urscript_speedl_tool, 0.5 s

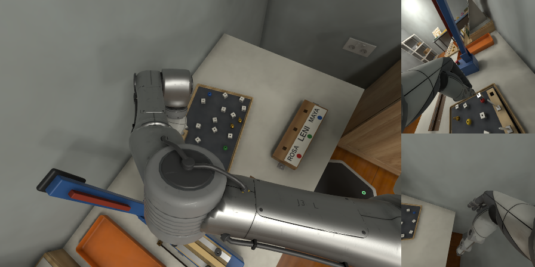R 186 317 532, 0 100 0, -64 0 77, 104, tips 9 -10 133, 25 112 135, 7 113 135, -11 113 131. L -174 643 189, -3 100 -8, 30 8 95, 0, tips 17 -42 134, 17 -59 136, 7 -47 77, -11 -44 69. Camera 778, -12 93 34, 99 13 0

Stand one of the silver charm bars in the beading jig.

speedl(in_tool([0.000, 0.000, 0.000, 0.00, 0.00, 0.00]), a=5) # right
rq_move(0) # right
set_thumb([0.000, 0.000, 0.000]) # right
set_index([0.000, 0.000, 0.000]) # right
set_middle([0.000, 0.000, 0.000]) # right
set_ring([0.000, 0.000, 0.000]) # right
speedl(in_tool([-0.211, 0.077, -0.022, -0.01, -0.05, -0.68]), a=5) # left
rq_move(255) # left
set_thumb([0.000, 0.000, 0.000]) # left
set_index([0.000, 0.000, 0.000]) # left
set_middle([0.000, 0.000, 0.000]) # left
set_ring([0.000, 0.000, 0.000]) # left
